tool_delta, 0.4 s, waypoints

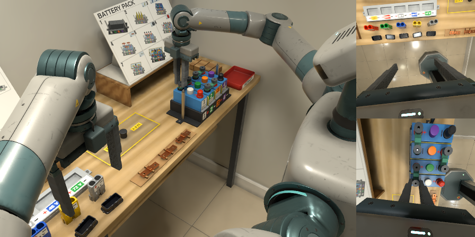R 13 669 1081, 0 100 0, 75 0 -66, 24. L -169 511 431, 0 100 0, 53 0 85, 128. Base. Camera 803, 0 62 79, 100 0 0

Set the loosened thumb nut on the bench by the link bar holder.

R501500499499500380477 L500500500 B500500500
